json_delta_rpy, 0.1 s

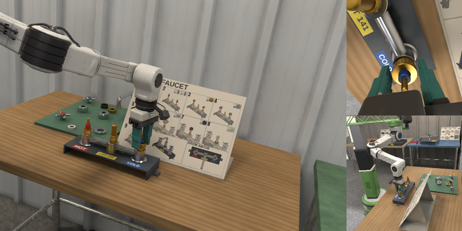R 400 -546 100, 0 0 -100, 87 -49 0, 43. Base. Camera -639 -658 606, 94 2 -35, 7 -99 14

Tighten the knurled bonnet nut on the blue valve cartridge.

{"arm": {"position": {"x": 0.2, "y": 0.0, "z": -0.4}, "rotation": {"roll": -0.2, "pitch": -0.1, "yaw": 11.1}}}
